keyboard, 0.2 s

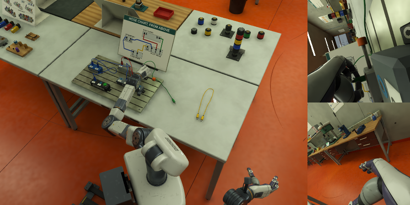R 445 1164 492, 32 38 87, 93 5 -36, 96, tips 15 -12 123, 21 106 124, 4 106 125, -13 107 122, -28 104 102. L -130 1318 1337, -27 40 87, -94 8 -33, 0, tips 16 -36 105, 18 -57 108, 6 -45 63, -10 -43 56, -22 -41 51. Base. Camera 1400, -3 78 62, 100 4 0

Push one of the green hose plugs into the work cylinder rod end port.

L> x1 thumb -4 20 14 index -5 -19 15
